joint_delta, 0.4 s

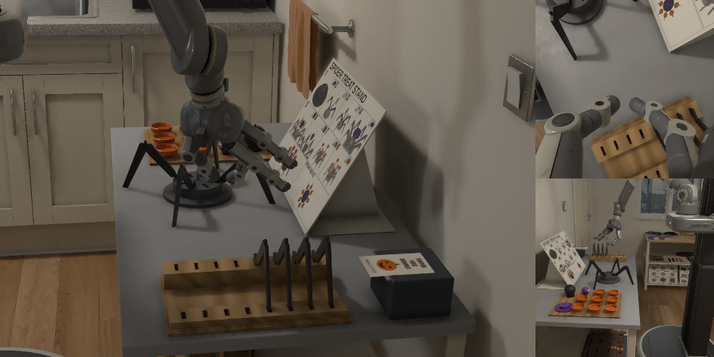R joints 49 50 6 98 16 47 -54, 517 -303 175, 20 33 -92, 89 -45 3, 12, tips 0 -19 176, 30 124 157, 0 16 178, -30 125 157. Torso joints 919. Base. Camera 263 -1825 781, 20 91 -37, 98 -21 3

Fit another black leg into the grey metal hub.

R504491491521568449567501t500500500m500500500r500501500 B500500500
